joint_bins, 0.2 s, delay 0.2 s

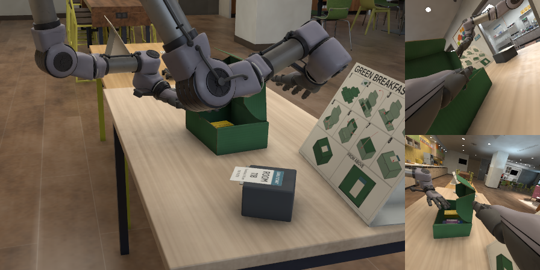R joints 14 21 93 67 -86 -31, 485 -239 973, -22 38 -90, 71 70 13, 31, tips 55 104 74, 31 145 95, 5 154 102, -20 145 98, -44 120 89. L joints 3 1 84 66 -72 -77, 428 76 845, 6 -48 -88, -39 80 -46, 29, tips 55 -104 74, 30 -143 97, 5 -153 102, -20 -142 101, -44 -120 88. Torso joints 591. Base. Camera -422 -1040 1345, 59 73 -35, 78 -63 1

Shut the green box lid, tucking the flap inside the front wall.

136 111 127 110 124 134 81 128 128 128 128 128 128 128 128 128 128 128 128 128 128 128 130 128 121 130 130 123 79 128 128 128 128 128 128 128 128 128 128 128 128 128 128 128 128 128 128 128
